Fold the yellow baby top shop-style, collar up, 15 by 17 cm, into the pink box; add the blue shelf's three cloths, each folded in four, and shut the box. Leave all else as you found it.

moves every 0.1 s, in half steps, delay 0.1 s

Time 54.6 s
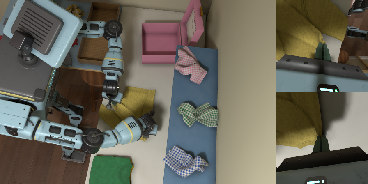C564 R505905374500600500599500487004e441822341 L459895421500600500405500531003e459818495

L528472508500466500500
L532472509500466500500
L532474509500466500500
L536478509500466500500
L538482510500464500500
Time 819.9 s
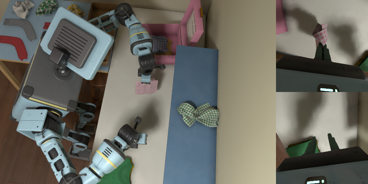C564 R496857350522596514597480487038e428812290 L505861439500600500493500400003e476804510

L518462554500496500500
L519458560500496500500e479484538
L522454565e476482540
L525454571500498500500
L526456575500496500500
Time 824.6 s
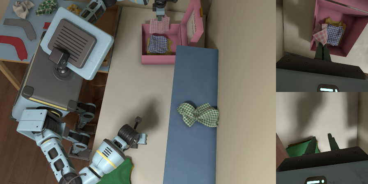C564 R496857350522596514597480487038e428811290 L525857544500600500500500400003e449813550

L498538502
L499542492504500501500
L499544482506500501500
L499544468506500499500
L500540462506500499500
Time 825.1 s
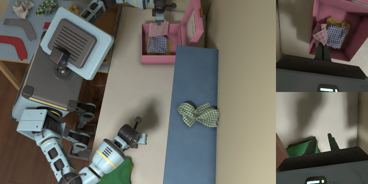C564 R496857350522596514597480487038e428811290 L525868542500600503500503400003e449817551

L502536459
L504534461504500499500
L502532463504500499500
L502530463504500499500
L501530465506500501500e516496485
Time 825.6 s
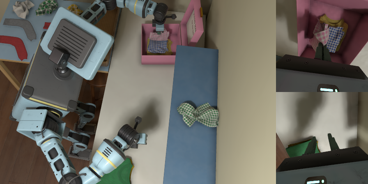C564 R496857350522596514597480487038e428811290 L525877531500600508500508400003e452819549

L501530465506500501500e518496485
L502528463506500499500
L501530467506500499500
L501528467506500499500
L501528469506500501500
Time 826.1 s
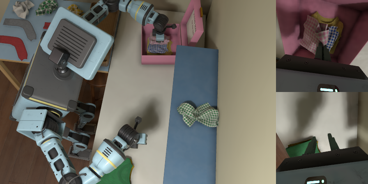C564 R496857350522596514597480487038e428811290 L526886522500599514500514401003e457820545

L502522473
L501518480504500499500
L500510488
hold
hold
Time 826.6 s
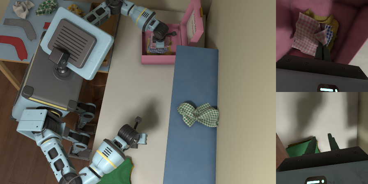C564 R496857350522596514597480487038e428811290 L526890517500599517500517401003e459821543

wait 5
L500504498
L499506494
L498508490
L498506490500500500507
L498504490498500500500
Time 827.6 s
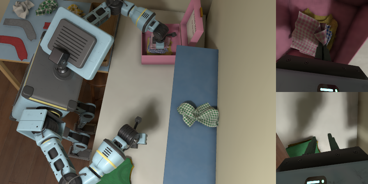C564 R496857350522596514597480487038e428811290 L526891515500599517500517401004e460821542

L500502490496500501507
L501502492494500501500
L501502492494500501509
L499502492494500499500
L501500492494500499508
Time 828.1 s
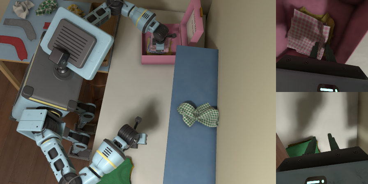C564 R496857350522596514597480487038e428811290 L526892513500599513500513401026e460822542

L501500492494500499500
L500500490494500501500
L500502486494500501500
L500502484494500501500
L500502484494500499500
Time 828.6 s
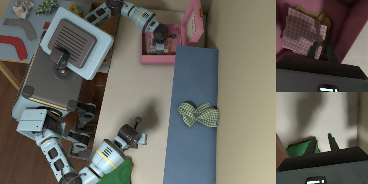C564 R496857350522596514597480487038e428811290 L526892510500600507500507400034e460822542

L500500486492500499500
L499490492
L500478498496500501500
L500462502e493482505
L499454504496500501500e493478505
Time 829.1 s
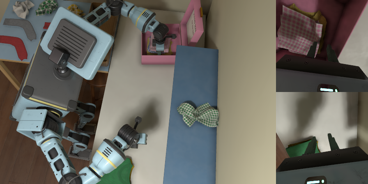C564 R496857350522596514597480487038e428811290 L526890507500600503500503400034e460822543

L499450504
L501450506498500500506
L502454512
L503458518500500500509
L504458528
